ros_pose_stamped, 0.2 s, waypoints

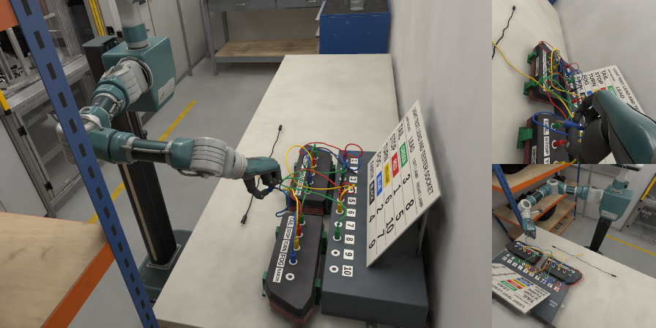R 580 -406 190, 33 4 -94, 49 85 20, 0, tips 17 36 106, 19 58 108, 6 45 62, -10 44 56, -22 42 50. Base. Camera 780 -1138 788, -28 79 -55, 96 27 -10
pose: {position: {x: 0.5803, y: -0.4062, z: 0.1895}, orientation: {x: 0.267, y: 0.949, z: 0.063, w: 0.156}}
gripper: {position: 0.0004}
thumb: {thumb_x: 0.0174, thumb_y: 0.0359, thumb_z: 0.1062}
index: {index_x: 0.0189, index_y: 0.0577, index_z: 0.1078}
middle: {middle_x: 0.0064, middle_y: 0.0449, middle_z: 0.0622}
ring: {ring_x: -0.0100, ring_y: 0.0438, ring_z: 0.0555}
little: {little_x: -0.0222, little_y: 0.0424, little_z: 0.0503}
base: {forward: 0.0000, left: 0.0000, turn_left: 0.000}

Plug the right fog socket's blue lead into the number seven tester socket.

pose: {position: {x: 0.6385, y: -0.4027, z: 0.2121}, orientation: {x: 0.226, y: 0.946, z: 0.045, w: 0.227}}
gripper: {position: 0.0005}
thumb: {thumb_x: 0.0184, thumb_y: 0.0479, thumb_z: 0.0992}
index: {index_x: 0.0209, index_y: 0.0457, index_z: 0.1008}
middle: {middle_x: 0.0063, middle_y: 0.0450, middle_z: 0.0631}
ring: {ring_x: -0.0101, ring_y: 0.0439, ring_z: 0.0554}
little: {little_x: -0.0219, little_y: 0.0425, little_z: 0.0503}
base: {forward: -0.0002, left: -0.0003, turn_left: 0.000}
